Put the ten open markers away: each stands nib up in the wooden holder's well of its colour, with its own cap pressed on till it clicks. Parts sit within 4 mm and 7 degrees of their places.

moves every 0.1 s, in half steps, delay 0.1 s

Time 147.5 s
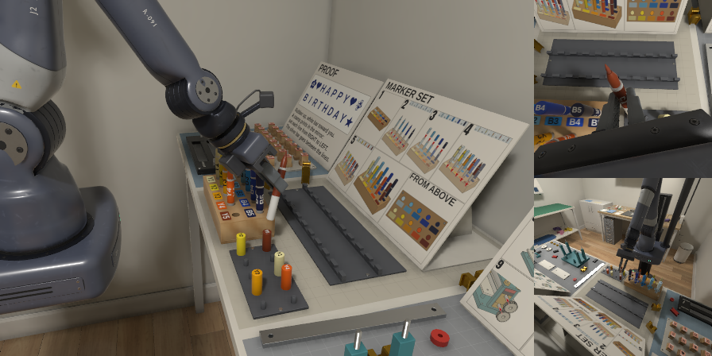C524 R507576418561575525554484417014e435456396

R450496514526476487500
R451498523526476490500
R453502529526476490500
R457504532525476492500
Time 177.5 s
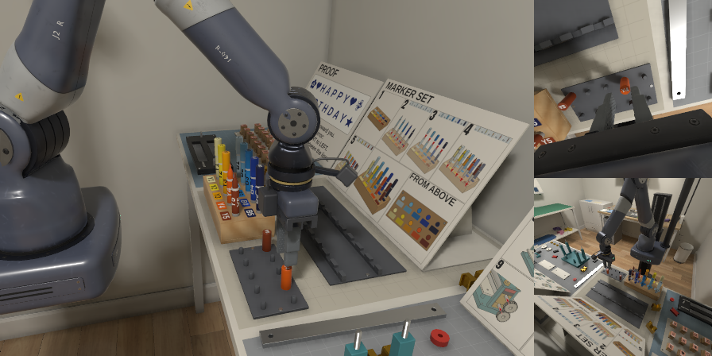C524 R511593385500600501529500404026e459467388

hold
hold
R500520500
R500540500
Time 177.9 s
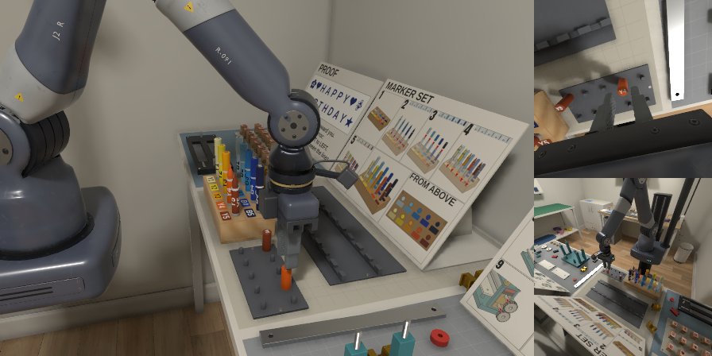C524 R512593385501600500529500404026e459467388

R499546502
R497540500
R498524499
hold
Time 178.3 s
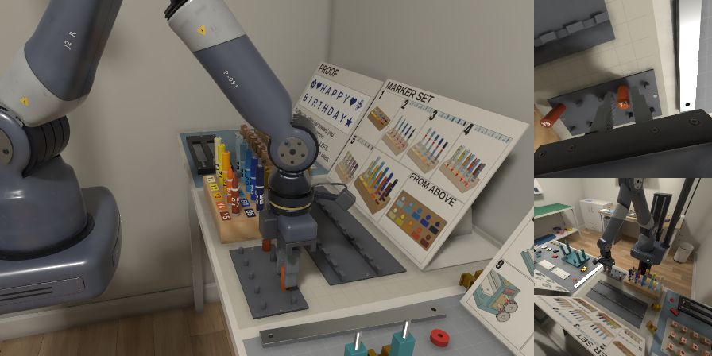C524 R512603385500600500529500404026e466472388

hold
R497498500500498500474
hold
hold
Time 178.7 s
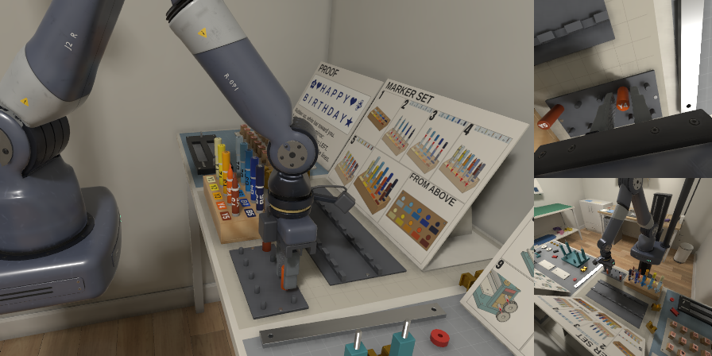C524 R511603385500600500530500405020e466473387

hold
hold
hold
R500478500
R498456503
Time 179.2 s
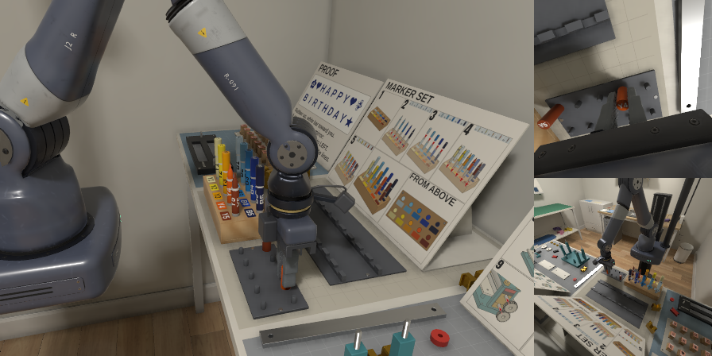C524 R511602385500600500530500405016e466473387

R491440521
R483436543
R476432562499502502500
R471432574
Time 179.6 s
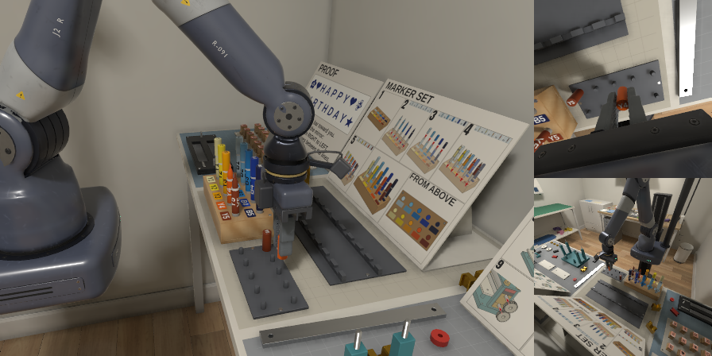C524 R509589391500600500530500405016e457466390

R466430581
R466432581503500500500
R466432581
R465434579501500498500
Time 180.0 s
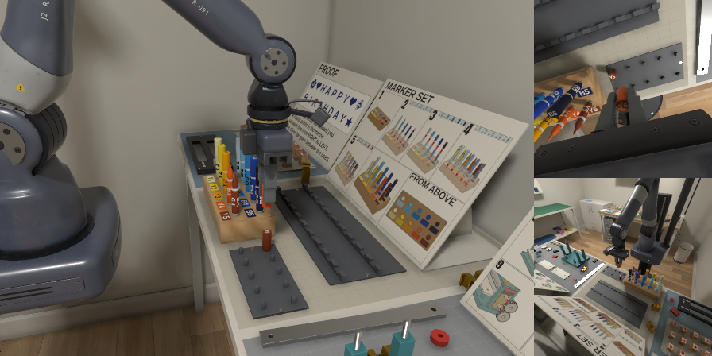C524 R502574409501600500529500404016e443459397

R462438582
R459448583
R453472581
R449500570
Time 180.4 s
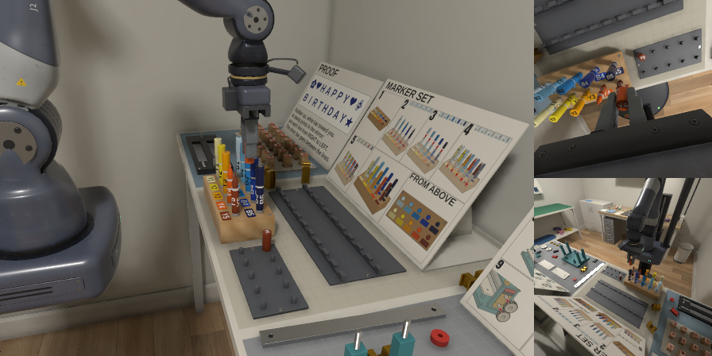C524 R493562427501600500529499404016e430455400

R455518553
R464524535500500503500
R480518515
hold
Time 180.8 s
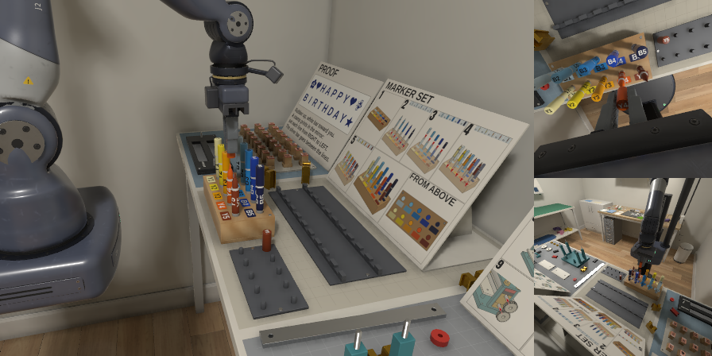C524 R484566437500600500529500404016e427455402

R498500499
hold
R500502500
R501514498
R500526497
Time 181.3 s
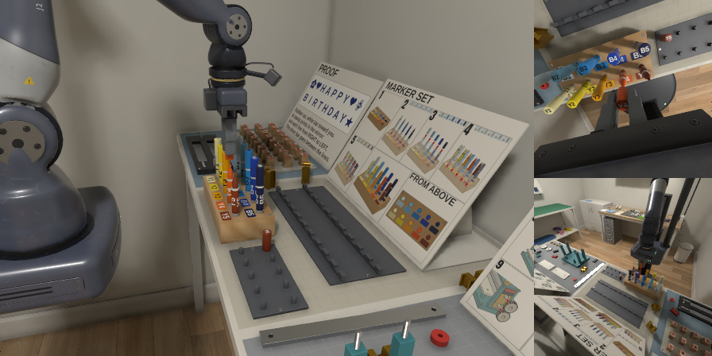C524 R483567437500600500529500404016e427455403

R500532497
R498534499
R498532499
R500528500
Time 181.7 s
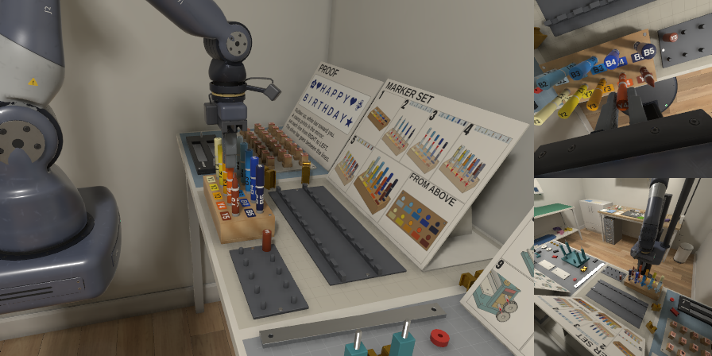C524 R483574437500600500529500404016e431456405

R501524498
R500518497
R497514498
hold
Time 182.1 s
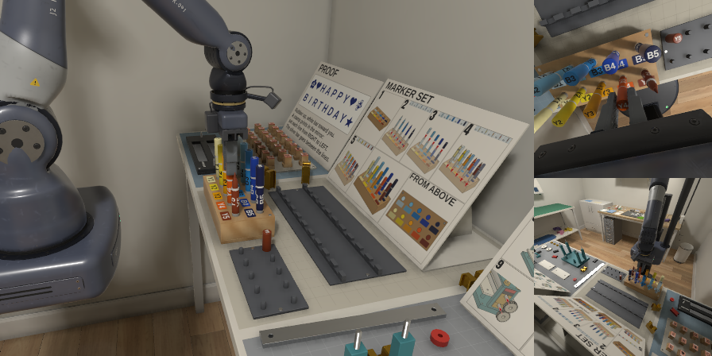C524 R484577437500600500529500404016e434457407

R498514499
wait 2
R498508499
R498502499500500500510
R498500499
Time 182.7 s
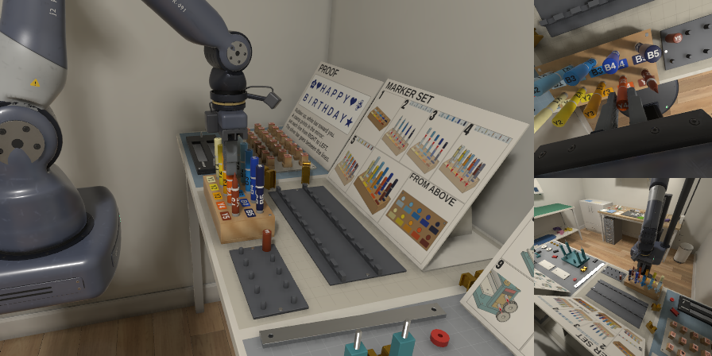C524 R484577437500600500529500404016e434457407

hold
hold
R500494497
R500478497
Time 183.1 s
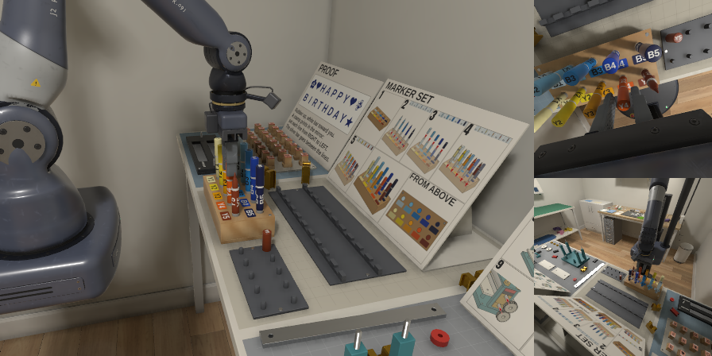C524 R483577437500600500529500404026e434457407

R500458497
R506446489
R515444478
R532460454
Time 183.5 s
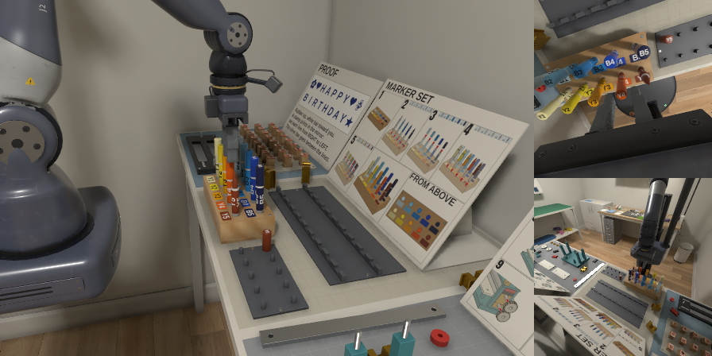C524 R484568436500600500529500404026e429455404

R547480432
R548504423498502499500
R548528423
R540556440
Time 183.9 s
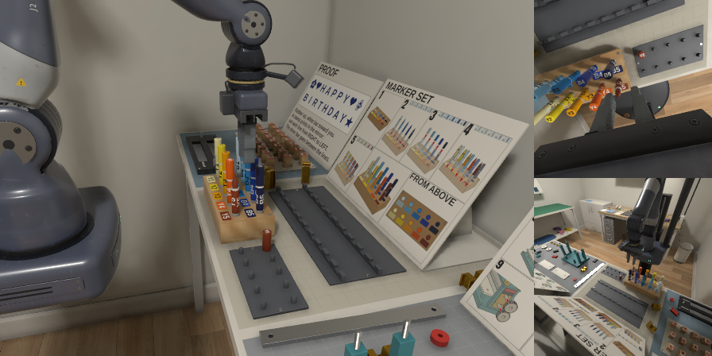C524 R494565422501600500528500404026e430455399

R535578456500498500500
R528592468
R523594478500500500500
R513576487500500500500
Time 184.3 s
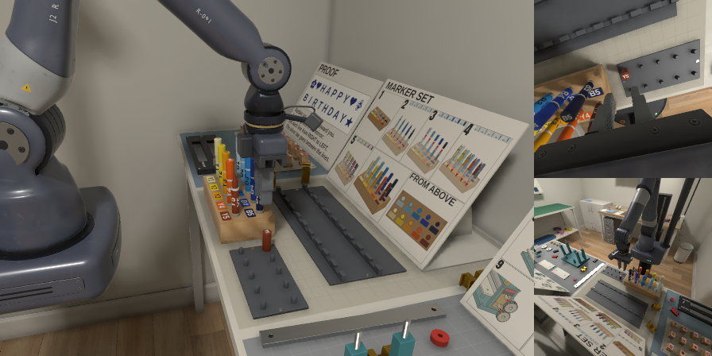C524 R502583413500600500529500404026e445460400

R507554495
R501528498
hold
hold
